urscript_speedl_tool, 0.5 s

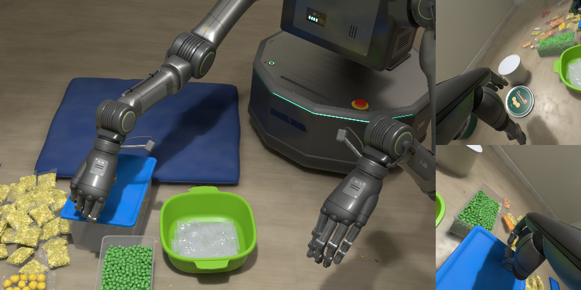R -252 1003 979, -20 98 1, -17 -3 -98, 1, tips 21 42 127, 22 70 129, 8 52 85, -12 48 76, -25 47 69. L 286 895 833, 0 100 0, 67 0 74, 114, tips 18 13 147, 25 -124 148, 5 -125 149, -15 -125 145, -33 -123 122. Camera 1151, 3 62 78, 100 -4 0

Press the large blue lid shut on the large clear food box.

speedl(in_tool([-0.005, -0.172, -0.006, 0.03, 0.29, 0.04]), a=5) # right
rq_move(250) # right
set_thumb([-0.002, -0.005, 0.004]) # right
set_index([-0.001, 0.005, 0.004]) # right
set_middle([0.000, 0.000, 0.008]) # right
set_ring([0.000, 0.000, 0.007]) # right
set_little([-0.001, -0.001, 0.006]) # right
speedl(in_tool([0.000, 0.000, 0.000, 0.00, 0.00, 0.00]), a=5) # left
rq_move(0) # left
set_thumb([0.000, 0.000, 0.000]) # left
set_index([0.000, 0.000, 0.000]) # left
set_middle([0.000, 0.000, 0.000]) # left
set_ring([0.000, 0.000, 0.000]) # left
set_little([0.000, 0.000, 0.000]) # left
